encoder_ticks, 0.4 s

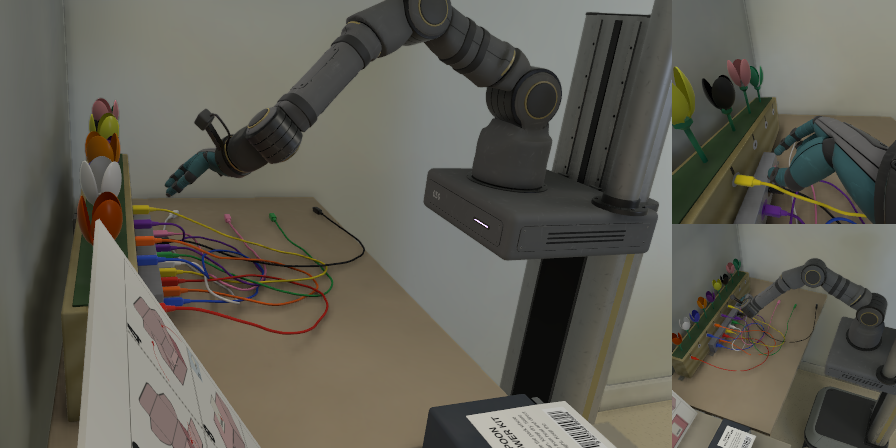R joints 1 56 17 79 89 -60 6, 662 -39 130, 74 -13 -66, -18 -98 0, 8, tips 11 25 104, 18 54 105, 6 38 54. Torso joints 589. Base. Camera 740 907 413, -34 -88 -33, -94 33 10
2056,2686,2240,2942,3059,1364,2114,8,11,25,104,18,54,105,6,38,54,589,0,0,2048

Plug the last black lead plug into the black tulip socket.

2092,2579,2230,3162,3182,1224,2306,9,12,24,104,14,55,105,5,37,61,589,0,0,2048
